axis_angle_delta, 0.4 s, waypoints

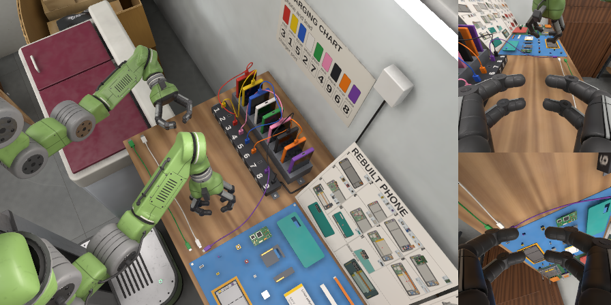R 466 -148 127, 3 -42 -91, 92 -35 19, 32, tips 18 -27 131, 18 21 131, -18 21 131, -18 -21 131. L 496 148 141, 2 -96 -28, -100 -2 0, 24, tips 18 20 131, 18 -20 131, -18 -20 130, -18 19 130. Base. Camera 366 -433 1172, 19 37 -91, 87 -49 -2

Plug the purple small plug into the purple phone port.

right position: -4.0 -3.3 -3.2; rotation: 0.21 0.01 -0.98 32.7; gripper: 2.1; thumb: 0.0 0.8 0.0; index: 0.0 -0.2 0.0; middle: 0.0 -0.2 0.0; ring: 0.0 0.2 0.0
left position: 0.0 0.0 0.0; gripper: 2.4; thumb: 0.0 0.0 0.0; index: 0.0 -0.1 0.0; middle: 0.0 0.0 0.0; ring: 0.0 0.0 0.0
base: 0.0 0.0 0.0
